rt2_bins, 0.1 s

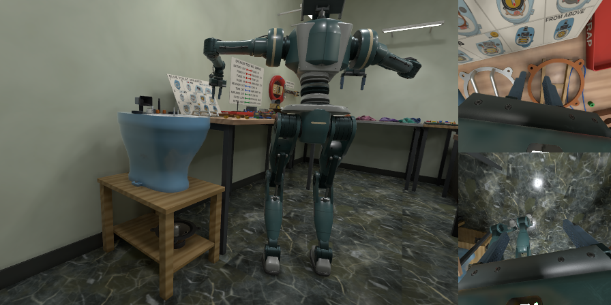R 348 -298 1022, -1 0 -100, 0 -100 0, 110. L 396 564 930, 13 10 -99, 56 -83 -1, 35. Base. Camera -1218 264 846, 98 12 -18, 13 -99 5

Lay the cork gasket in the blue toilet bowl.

0 128 128 128 128 128 128 0 128 128 128 128 128 128 175 130 127 128
